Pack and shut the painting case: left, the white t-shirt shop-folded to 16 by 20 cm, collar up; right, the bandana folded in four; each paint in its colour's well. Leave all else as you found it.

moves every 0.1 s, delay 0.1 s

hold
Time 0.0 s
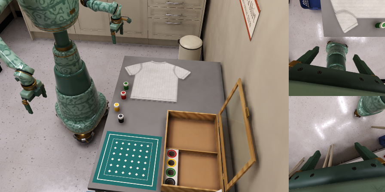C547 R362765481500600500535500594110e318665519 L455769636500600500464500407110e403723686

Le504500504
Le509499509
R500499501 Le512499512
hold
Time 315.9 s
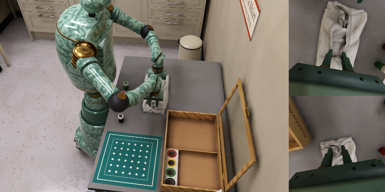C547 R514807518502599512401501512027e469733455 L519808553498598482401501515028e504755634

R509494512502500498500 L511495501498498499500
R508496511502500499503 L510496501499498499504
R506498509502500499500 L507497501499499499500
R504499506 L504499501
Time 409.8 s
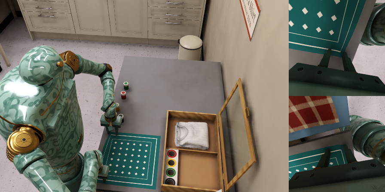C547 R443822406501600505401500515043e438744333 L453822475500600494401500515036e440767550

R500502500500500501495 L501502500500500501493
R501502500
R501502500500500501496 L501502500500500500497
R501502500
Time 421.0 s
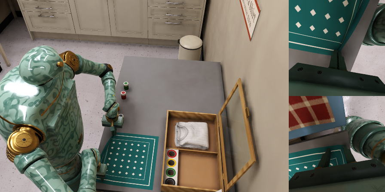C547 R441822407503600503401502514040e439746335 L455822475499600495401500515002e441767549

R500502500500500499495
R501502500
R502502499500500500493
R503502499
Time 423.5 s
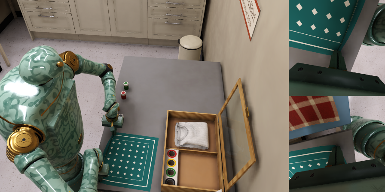C547 R444822407503600503401503514002e440745335 L455822475499600495401500515002e441767549

R504493499501500501500 L503493500
R506486499 L506486499500500501500
R508480498501501502500 L508480499
R511478498 L511478498500500502500
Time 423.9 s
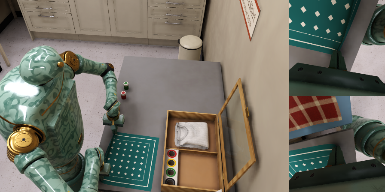C547 R446818406502600504401502514002e440742334 L456818475498600495401499515002e443765549

R514478497500501502500 L514478497
R517479496501501502500 L518479497500500502500
R519481496501500502500 L520481497
R521483496501500502500 L521483496500501502500
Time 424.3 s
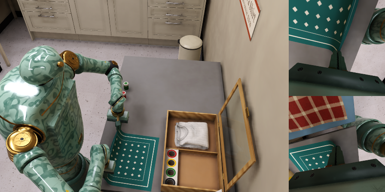C547 R452808404499600505401499516002e441735332 L463808474496600495401496515002e450760548

R523485495 L523485496
R524488494500501502500 L524488496500500501500
R525491494500501502500 L525490496500500501500
R526495495501500502500 L526494496500500502500e510498489
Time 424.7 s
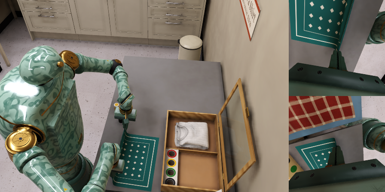C547 R462802402496600505401495516002e443729331 L474802472493600495401494516002e457756545

R526498494501500501500 L527497495
R526501494501501501500 L526501495500500501500
R525503494501501501500 L525504496500501501500
R524507495500501502500 L524507496500501501500
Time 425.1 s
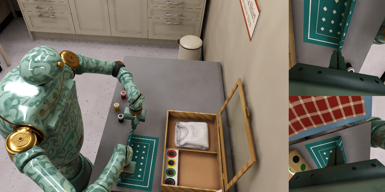C547 R474802399493600507402492517002e444728333 L485802470491599495402491516002e461755540

R523510495500500502500 L523510497500500501500
R522513495501500501500 L522513497500500501500
R520515495501501501500 L520515497
R517517496 L517517497500500501500
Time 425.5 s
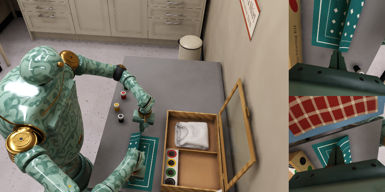C547 R484807397490599508402489517002e446731336 L495807468488599495402489517002e463756533

R515519496500500501500 L515519498
R512520497500500501500 L512520498500500501500
R509519498501501501500 L510520499
R506515498 L506515500500501500500
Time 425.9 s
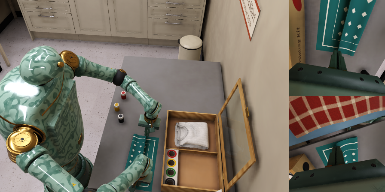C547 R490815396488599509402487518002e448736341 L502815467486599495402487517002e464760527

R503510499500500501500 L503510500
R501504500 L501505500
hold
hold
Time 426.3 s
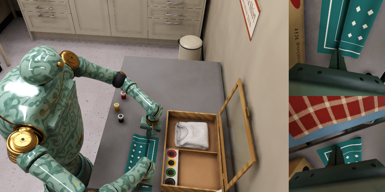C547 R492819396487599509403485518002e449739343 L503819467486599495403487518002e463761524

hold
hold
R499500500
hold
hold
R499499499
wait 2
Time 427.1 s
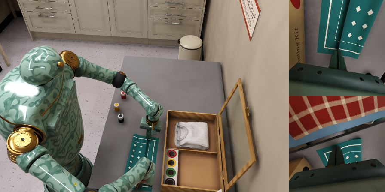C547 R491819395487599509403485518002e449739343 L503819467486599495403487518002e463761524

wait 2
R501500501 L501501499
R502501502499501500510 L502501498500500501510
R504502501 L504501498
R506501499500500499512 L506501498500500500512
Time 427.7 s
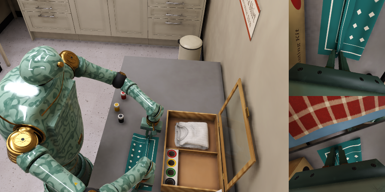C547 R492819396487599509403485519012e449739344 L504819466485599495403486518012e464761523

R509500499 L509500499500500499500
R511498499500500498500 L511498499499500498500e501501493
R514497498500500497500 L514498498499500497500
R516497498500500497500 L515498498500500497500
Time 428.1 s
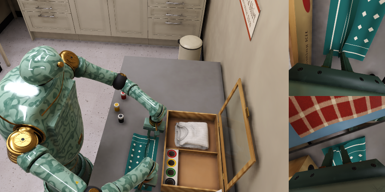C547 R497819395489599509403487519024e450739345 L508819466486599494402488518024e464761521

R516496498499500498500 L515496498
R514494498499500497503 L514494498500500497500
R511490498499500496500 L511490499499500496500
R507486499500500496500 L507485499499500495504
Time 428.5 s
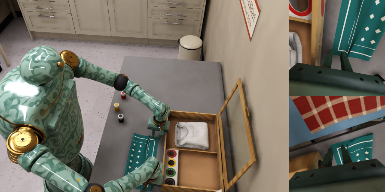C547 R503817394493599508402491519027e452739348 L515818465490599494402492518024e466760517

R501481500500500495500 L502481500499500494500
R497479500499500493503 L497479501500500494500
R494482501499500494500 L495482500500500495500
R495487501499500496500 L495487500499500495500
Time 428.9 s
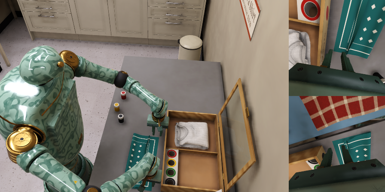C547 R504809394502600507402500518030e451735344 L515809465499600493402500518028e467758521

R497494500500500498500 L497493500
L499497501500500500503
hold
L500500500500500500500
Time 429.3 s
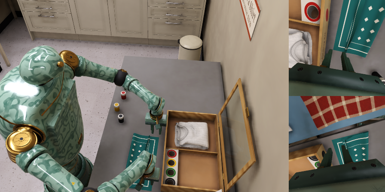C547 R503807394504600507402503519030e449733341 L514807465502600493402503518031e466757524

R499499501
L499500500
hold
hold
hold
